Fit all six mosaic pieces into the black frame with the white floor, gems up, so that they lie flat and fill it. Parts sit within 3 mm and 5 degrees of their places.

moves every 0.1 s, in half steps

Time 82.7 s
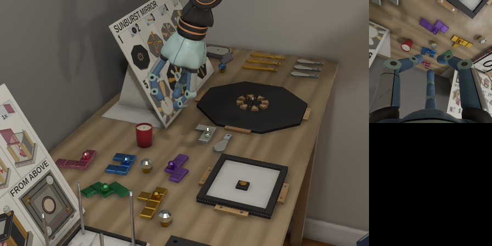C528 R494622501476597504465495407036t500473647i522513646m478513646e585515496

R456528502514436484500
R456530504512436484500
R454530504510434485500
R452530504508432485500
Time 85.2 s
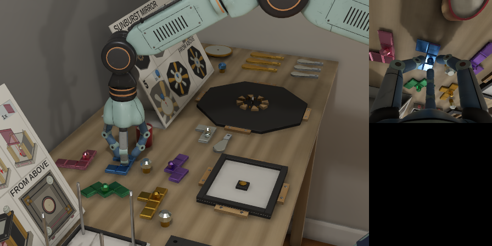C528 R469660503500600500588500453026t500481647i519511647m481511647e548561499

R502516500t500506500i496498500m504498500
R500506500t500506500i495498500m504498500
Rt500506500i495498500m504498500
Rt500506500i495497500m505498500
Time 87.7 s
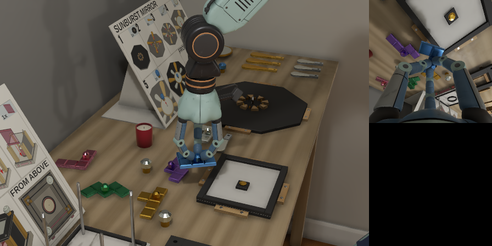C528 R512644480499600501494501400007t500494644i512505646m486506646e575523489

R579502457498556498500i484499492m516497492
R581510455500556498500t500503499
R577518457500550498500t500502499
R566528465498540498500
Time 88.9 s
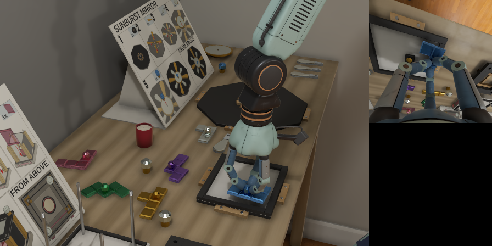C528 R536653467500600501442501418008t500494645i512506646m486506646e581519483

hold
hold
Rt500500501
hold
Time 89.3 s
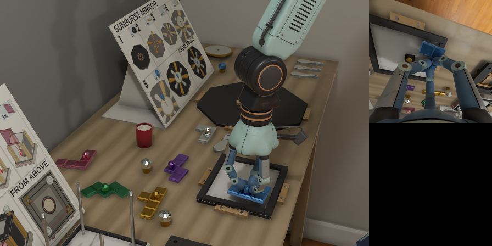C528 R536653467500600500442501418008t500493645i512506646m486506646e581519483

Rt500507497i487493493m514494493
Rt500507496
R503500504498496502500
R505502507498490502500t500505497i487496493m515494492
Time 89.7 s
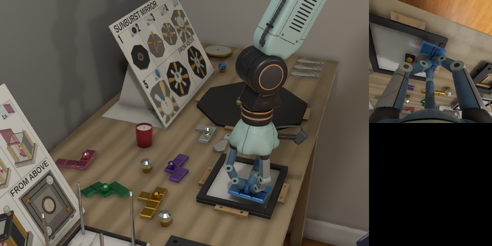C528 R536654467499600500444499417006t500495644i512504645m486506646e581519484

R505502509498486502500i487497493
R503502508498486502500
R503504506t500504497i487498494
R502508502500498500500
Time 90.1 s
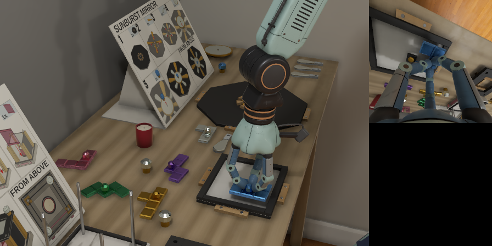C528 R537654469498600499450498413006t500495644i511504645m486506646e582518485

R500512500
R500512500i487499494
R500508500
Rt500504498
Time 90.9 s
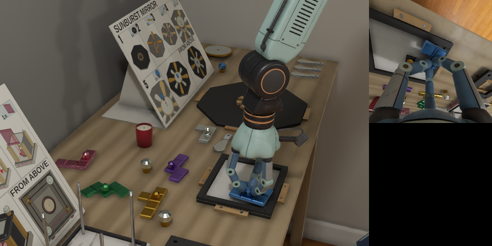C528 R537656469498600499451498413006t500495644i511505645m486505646e580519484

hold
hold
R500502502497488504500
R503502504493480509500
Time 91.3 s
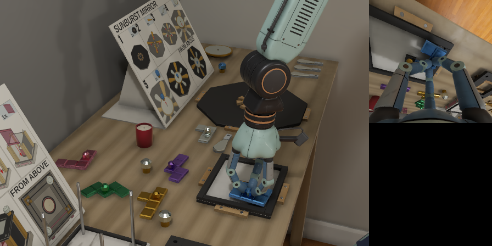C528 R537657469496600497456496410006t500495644i511505645m486505646e580519484

R500500502495486509500m517495491
R500500500
Rt500503498
Rt500503499
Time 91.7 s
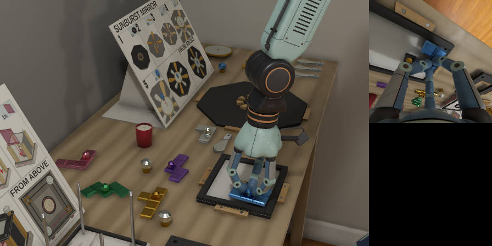C528 R537657469494600495459493409006t500495644i511505645m486505646e581519485

Rm517496492
hold
Ri486499493m517496491
hold
Rt500502498
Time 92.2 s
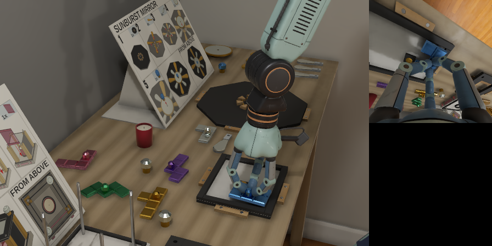C528 R537657469494600495459493409006t500495644i511505645m486505646e581519485

hold
R500500502500498500500m517496492
R500502502498494498500t500502499
R500502502496490499500
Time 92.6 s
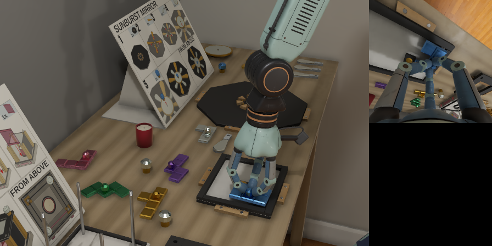C528 R537657469494600494462492408006t500495644i511505645m486505646e581519485

R500504500m517496491
R500508500
R500510500
R500510500
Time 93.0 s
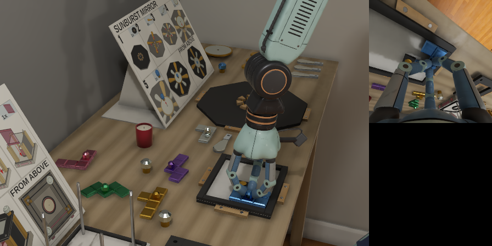C528 R537659469494600493464492407006t500495644i511505645m486505646e580520486

R500508500
R500506500t499501500
R500504500i485499493
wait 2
Ri492499497m509498496
R500500500t500500499i499500500m501500500
Rt500498500i502501500m498501500
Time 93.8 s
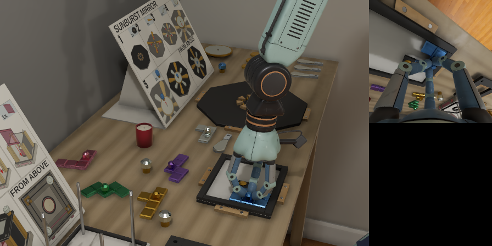C528 R537660469494600493464492407008t500494644i512505646m485505646e579520485

Rt500495500i503502500m497502500
Rt500490501i505504500m495504500
Rt500490502i506506501m495506501
R500498498t500490502i507505501m495505501
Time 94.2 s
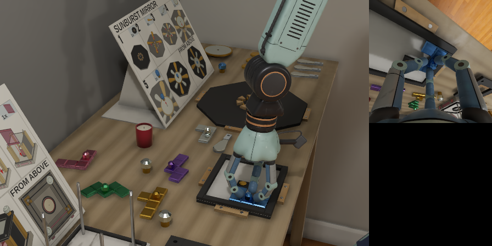C528 R537660469495600493464492407023t500484646i517510646m480510646e579520485

R500488500t500488501i508505500m494506500
R500474500t500490501i506504500m496503500
R498458502500496502500m498502500
R493448505501494506500
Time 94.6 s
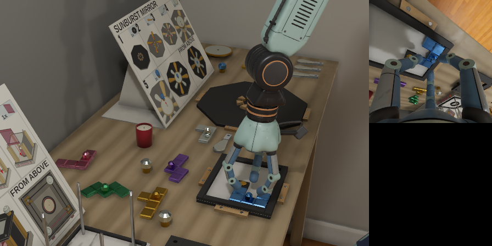C528 R537653469493600493466491406039t500473647i524514646m476514646e583517486

R484448514498492516500
R473454522498488529500
R456460534502480532500
R439466544508474531500
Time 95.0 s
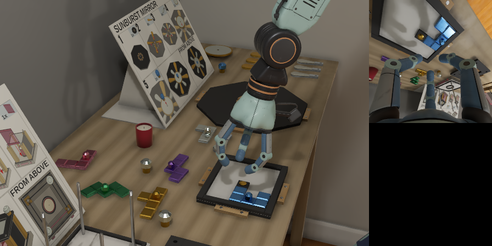C528 R529643475475596492480486403040t500473647i524514646m476514647e592512490

R425476554515470524500
R417488559519466520500
R419500557520466513500
R423506557519468506500
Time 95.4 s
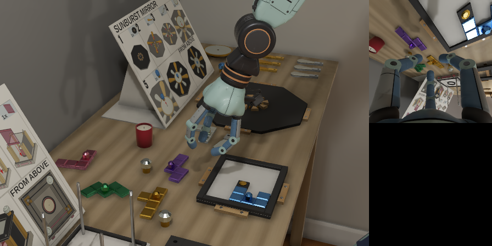C528 R511641487464593496506498400040t500473647i524514646m476514647e588514493

R430512550517474494500
R441518540513480480500
R448524535510482466500
R455530528506486457500
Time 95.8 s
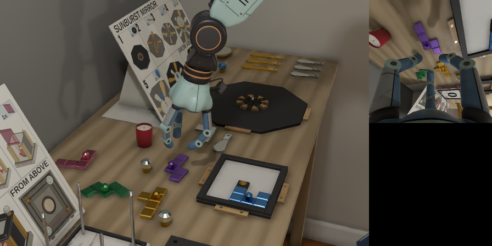C528 R499645496483599499522503403040t500473647i524514646m476514647e575523496

R466538521505488463500
R478540515503490473500
R491532507500494488500
R496524503
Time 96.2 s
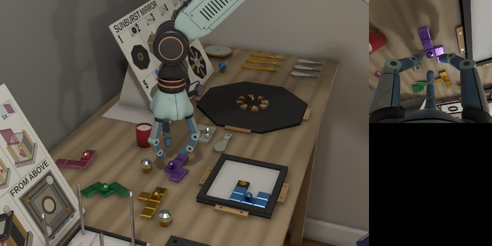C528 R495653499500600500529500404040t500473647i524514646m476514647e563535497

R500514500500500500500
hold
hold
hold
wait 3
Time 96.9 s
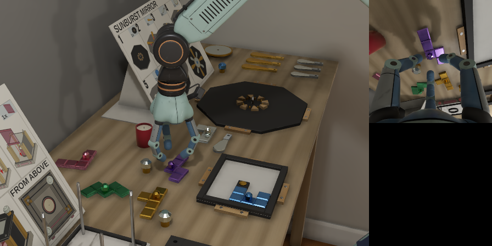C528 R495654499500600500529500404040t500473647i524514646m476514647e562536497

R500512500500498500500t500506500i497498500m504498500
R500526500500496500500
R500532500t500506500i496498500m504498500
R500530502500498500500t500506500i496498500m504498500
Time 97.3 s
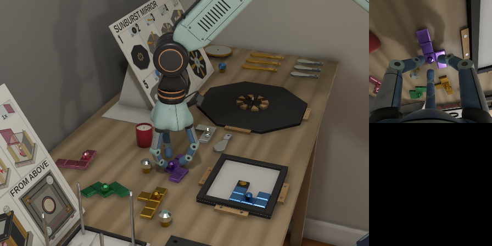C528 R495659499500600500531500405030t500479647i521512646m480512647e560538497

R500520502t500505500m504497500
R500512500t500506500i496498500m504497500
Rt500506500i496498500m504497500
Rt500506500i496498500m505498500
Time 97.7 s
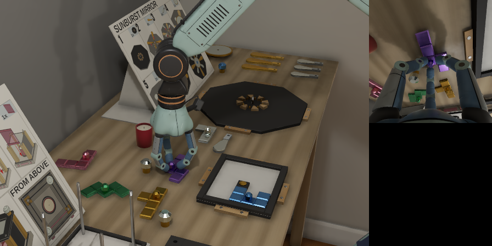C528 R495662499500600500531500405018t500486647i517510646m484509647e559540497

R500500500t500506500i496498500m505498500
Rt500506500i496498501m505498500
Rt500501499i496497500m500499499
Rt500504498i497498498m504497498
Rt500508496i493495495m509494495
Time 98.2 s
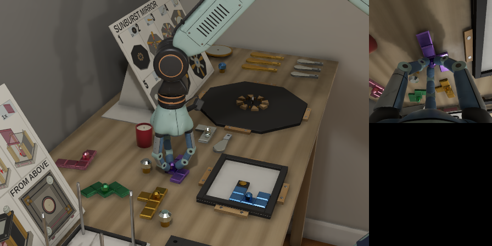C528 R495662499500600500531500405013t500489647i514508647m486508647e559540497

Rt500510495i491495494m512493494
R500498500
R500486500t500508496m510494495
R502474500500502500500
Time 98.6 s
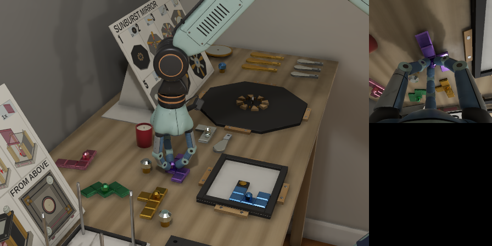C528 R495661499500600500531500405010t500491647i514508646m488508647e559539497

R504470499500510500500
R504468499500522500500
R508464497500540500500
R516464496500554500500
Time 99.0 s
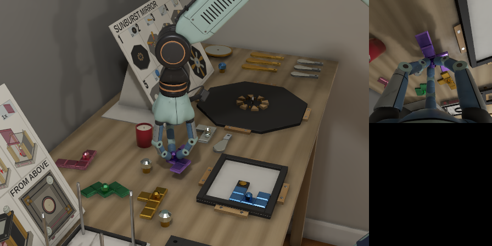C528 R496653499500600500514500401011t500491647i514508646m488508647e563535497

R521468493500562500500i490494495m511493494
R523474493500566500500t500509495i489493494m512493493
R525480493498566498500t500510495i487493493m513492492
R525482493498568500500m514492492
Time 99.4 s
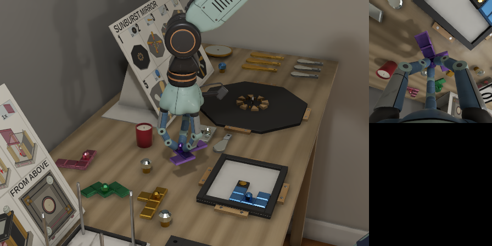C528 R501647497500600500466500406010t500491646i514508646m488508646e568529496

R527486494500568500500i486493493
R527490494500568498500
R525494493498568498500
R527496492498568500500
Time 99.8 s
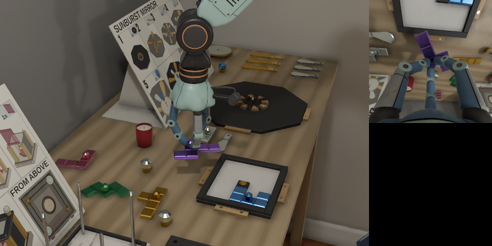C528 R507645496500600500423500436010t500491646i514508646m488508646e572525496

R527496492500568500500
R527496492500568500500
R527498492498568500500
R527500492498568500500
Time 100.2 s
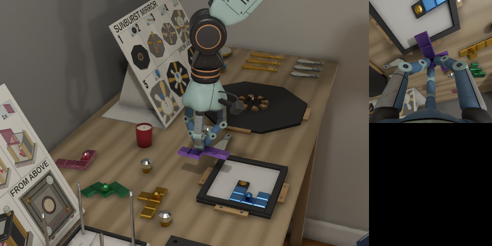C528 R513645494500600500403499476010t500491646i514508646m488508646e576522495

R527502492500566498500
R529500492500568498500
R529502492498568500500
R529504492498568500500
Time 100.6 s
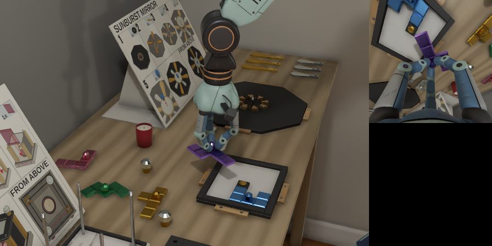C528 R520645492500600499405500532010t500491646i514508646m488508646e579519495

R531504492500568500500
R531506492500566500500
R533510492498566500500
R533514492498564498500
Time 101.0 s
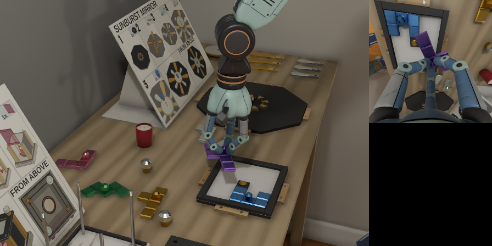C528 R527647491499600499434500575010t500491646i514508646m488508646e582517494

R527518492500554498500
R521522493500542500500i485494492m513491492
R514522496500526500500
R508518499500510500500t500508496i487495494m511493494
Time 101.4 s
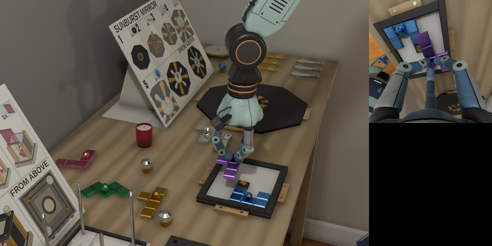C528 R531651489500600499461500592010t500491646i514508646m488507646e582518493

R502510500500504500500t500507497i490496495m509494495
hold
hold
hold
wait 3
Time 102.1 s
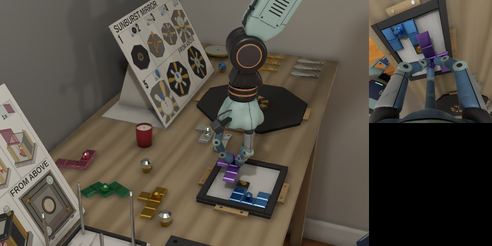C528 R532652489500600499462500593010t500491647i514509646m488507646e581518493

R500510500500504498500
R498520498497508496500
R498522498497506496500
R498518500500504498500
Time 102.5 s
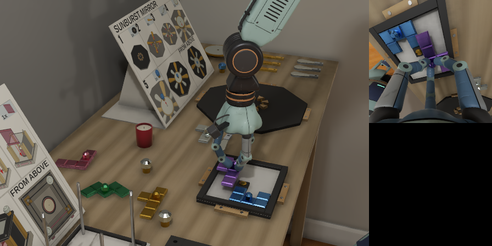C528 R531655489502600498466502594010t500491647i514509646m488507646e578520493

R500516500500502500500
R500512500
R500510500
R500510500
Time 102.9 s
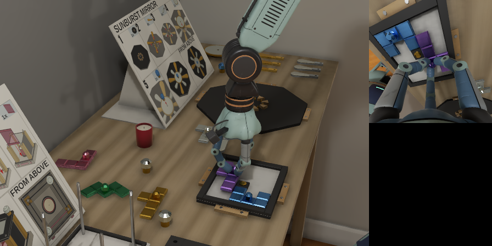C528 R531658489502600498467502594010t500491647i514509646m488507646e576522493

R500510500
R500508500
Rm510495495
Ri489495494m511495495
Rt500509496i487494494m512494494
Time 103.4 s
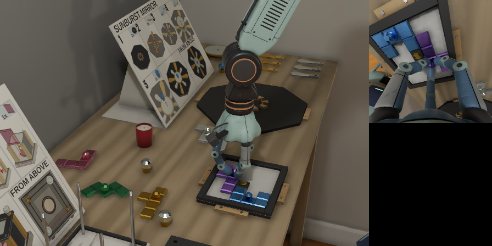C528 R531660489502600498467502594011t500491647i514509646m488508647e575523493

Rt500510495i486493493m513493493
Ri486493492m514492492
hold
Rt500507496i489494494m511494494
Rt500502499i496498499m504498499
R500500500t500499500i501501500m499501500
Rt500497500i503502500m497502500
Rt500495500i504503500m496503500
Rt500489500i506503500m494503500
Ri504502500m493503500
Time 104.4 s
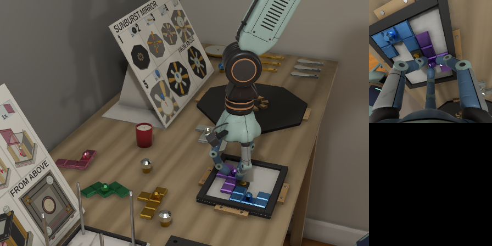C528 R531660489502600498467502594024t500482647i519512646m483511647e575523493

Rt500493500
R500498500t500493500i506503501m495502500
R500486500t500493500i508504501m496502500
R500474500i505503500m497502500
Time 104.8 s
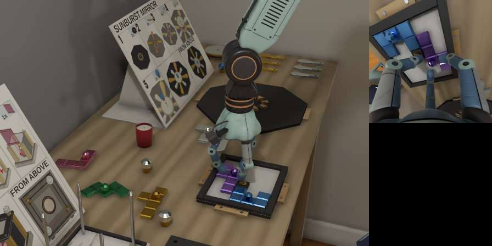C528 R531658489502600498467502594039t500474647i525515647m477513646e576522493

R498460498500504502500i501500500
R492450497501508506500i498499500
R485452492498512518500
R476458487496518533500i499499500
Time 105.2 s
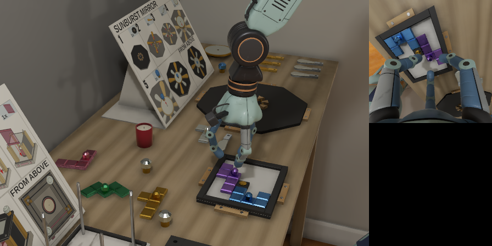C528 R528648488491600498474500596040t500472647i524514647m476514647e583516493

R461462481491526540500
R446468475487532538500
R429478469484540528500
R419486464480546519500
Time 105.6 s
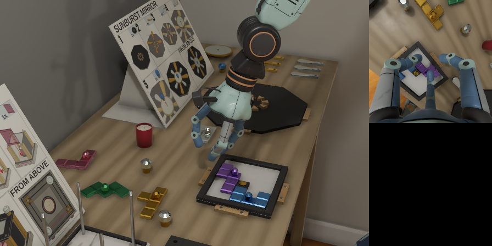C528 R515642482467594495500506600040t500472647i524514647m476514647e588513492

R414496463479546509500
R416504463480546503500
R427510469485540492500
R436516472491534479500
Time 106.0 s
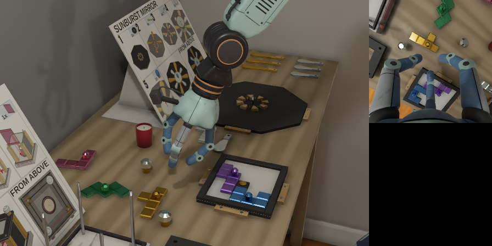C528 R498643475467594494532517593040t500472647i524514647m476514647e579520489

R444522477497528464500
R449530481502524455500
R462536485505520461500
R474538489506516471500
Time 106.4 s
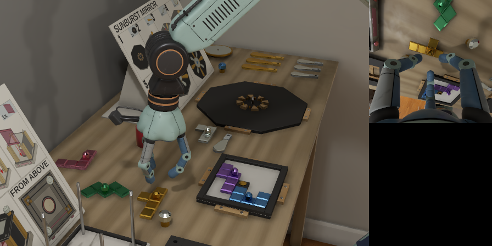C528 R489650471496600499551503586040t500472647i524514647m476514647e563536485

R487534494504510485500
R496526499
R500514500
hold
